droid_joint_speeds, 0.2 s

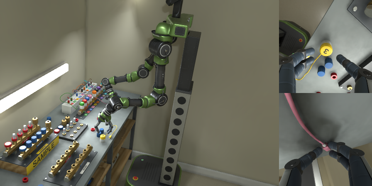R joints -11 23 50 30 -104 109, 417 -124 19, -60 -31 -74, 19 -95 25, 14, tips 0 -16 145, 12 15 147, -12 15 147. L joints 44 -13 111 13 -60 164, 362 451 89, 3 -5 -100, 87 50 0, 50, tips 0 34 146, 12 -33 147, -12 -33 147. Torso joints 733. Base. Camera -161 1931 1119, 18 -89 -41, -96 -24 10

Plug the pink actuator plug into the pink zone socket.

[0.00, 0.00, 0.01, 0.00, 0.00, 0.00, 0.94, 0.000, 0.017, 0.001, 0.000, -0.018, 0.001, 0.000, -0.018, 0.000, 0.00, 0.00, 0.00, 0.00, 0.00, 0.00, 0.60, 0.000, 0.000, 0.000, 0.000, 0.000, 0.000, 0.000, 0.000, 0.000, -0.001, 0.000, 0.000, 0.00]
